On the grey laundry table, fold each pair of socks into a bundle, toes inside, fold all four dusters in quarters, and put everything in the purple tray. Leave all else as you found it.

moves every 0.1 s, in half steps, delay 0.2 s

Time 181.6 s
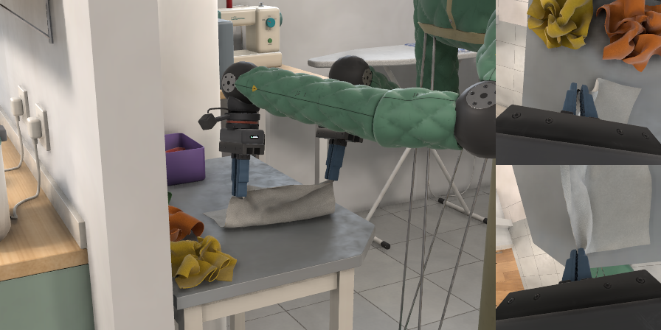C517 R543618601481593468455520587002e627615710 L495619579495597475455520587008e593564511

R476506551490500494500 L476504555490498494500e442506552
R476510549490500494500 L476508553490500496500
R478514547490498494500 L478514551490500496500
R480520547490498494500 L478520549490500496500
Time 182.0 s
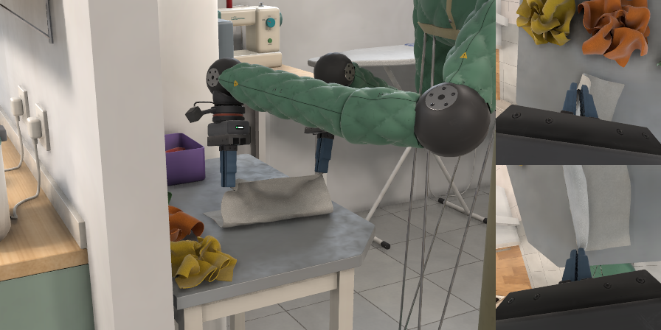C517 R538619613486591462456528585002e627615718 L489619591500595469455528585008e581567522

R485524541492498494500 L480524545490498496500
R485528537492500494500 L485528539490498494500
R487532532490500494500 L487530534490500494500
R489536526490498494500 L489534528490500496500
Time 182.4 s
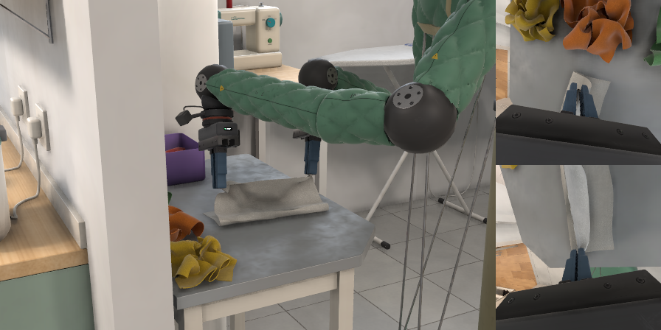C517 R534623622491589456456536582002e628615726 L485623601503592462456536582008e572569533

R493538520490498494500 L493536520490500496500
R496540514490498494500 L496538512490498496500e479502535
R500530506 L498530508494500496500
R500512502 L500512502498500498500
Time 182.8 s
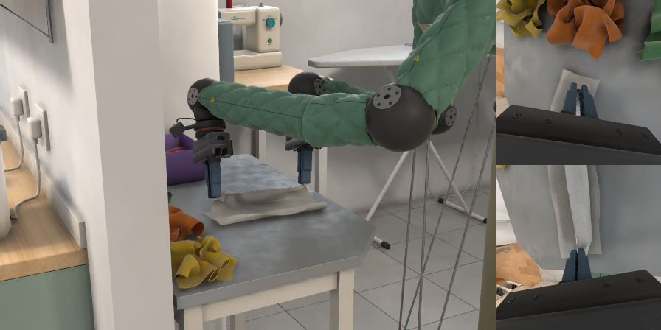C517 R531631628495587450458544579002e629614731 L482631607508589455458544579008e567571543

R502500500498500500500 L502500500
hold
hold
R506486494 L506484494
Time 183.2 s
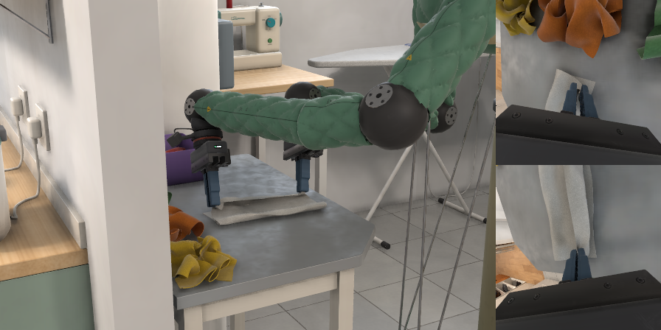C517 R530635629497585447458547578002e630614733 L481635607510588453458547578008e565571546

R510472486 L508470486
R513462480 L511460478
R515460478 L511460474e493472468
R515464478 L513464472e483456459
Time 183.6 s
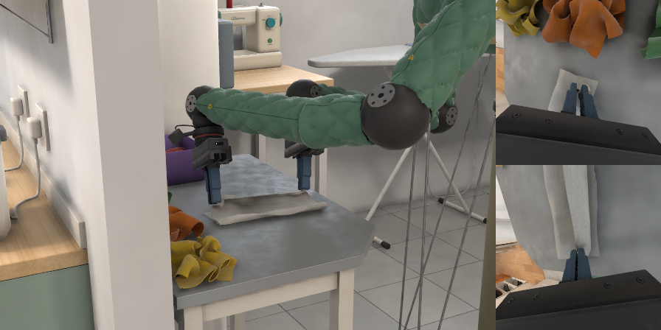C517 R531633627497585447458547578002e630614732 L482633606510588453458547578008e566570544

R515474476 L513472474e481452459
R515486476 L513486474e485456463
R515496476 L513498474e487460468
R515504476 L511502476e491466474
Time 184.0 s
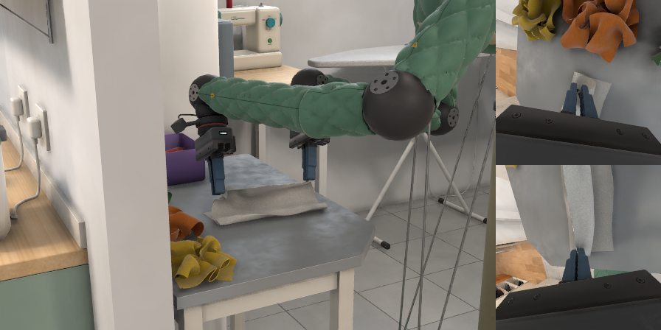C517 R534626622497585447458547578002e630615728 L485626601509588453458546578008e565563535

R513508482 L509506482e495478484
R506512496 L504512492498500500500e494492500
R502518506498500498500 L500518502e492502512
R498524512496500498500 L496522512496500498500
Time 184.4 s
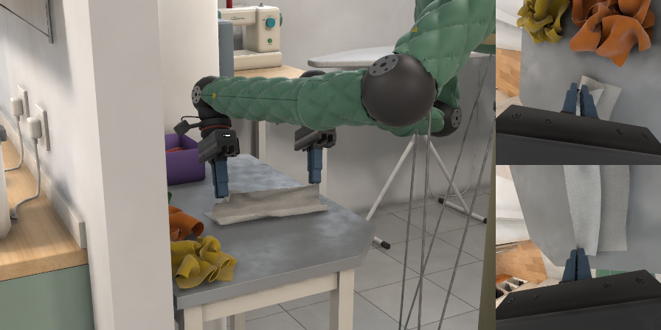C517 R536627617497585447458547578002e631615725 L487627596510588453458546578008e564556529

R496526514496500498500 L496526514
R498524512 L496524512
R500520510498500498500 L498518508498500500500
R500510506 L500508506
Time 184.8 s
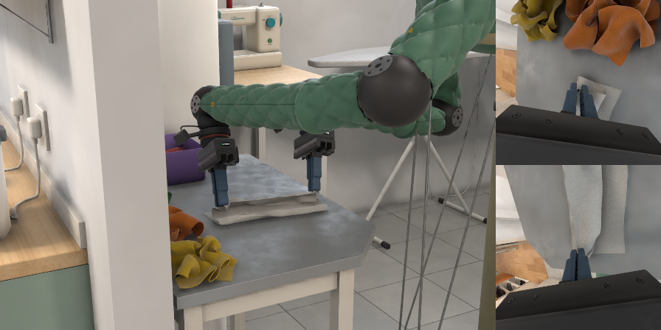C517 R536632619498584446459549577002e632614727 L486632597511587451459549577008e562557532

L502502502498500500500
L500498500
hold
R504494500 L502494500502500502500
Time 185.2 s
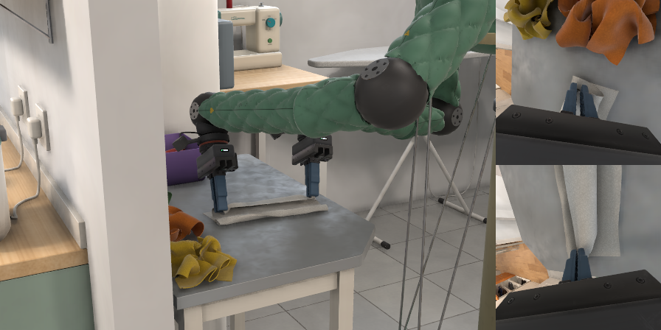C517 R535635620499584445459550577002e633614728 L486635598511586450459550576008e562559534

R506480494508500504500 L504480494508500504500
R508464488516500509500 L508462486516500509500
R513450480520498511500 L511448480520500511500
R515448477522500511500 L513446474522500513500e536480441
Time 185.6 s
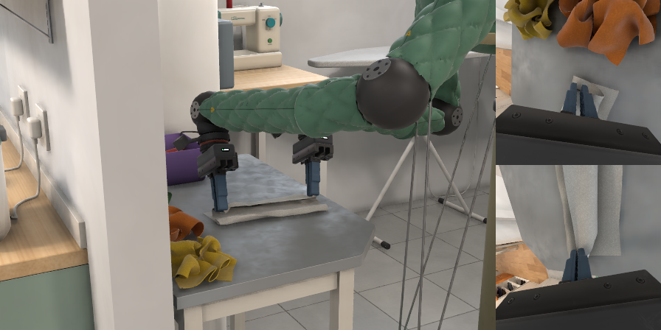C517 R536633619497585447459548578002e632614727 L486634597510587452458547577008e563558532

R517452475522500511500 L515452473522500513500
R517462469522500511500 L517460469520500511500
R523476459520500511500 L521476459520500511500
R528488451520500511500 L526486447522500513500
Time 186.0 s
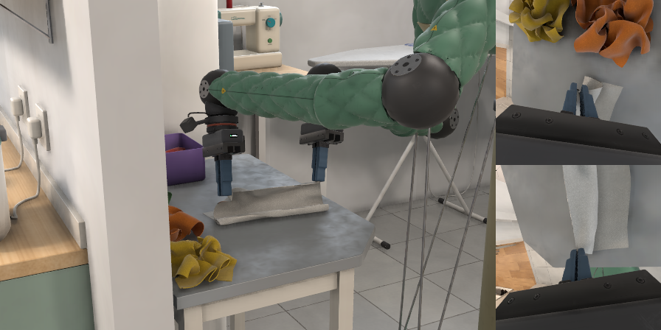C517 R538623614490591460455532584002e627615721 L488623592502594466455531584008e572555519

R528492451522500511500 L528492447522500511500
R523492459520498511500 L523492459518500511500
R508490486508498504500 L508488486506500504500e519490481
R498490514496500498500 L496488512496500498500e480494507
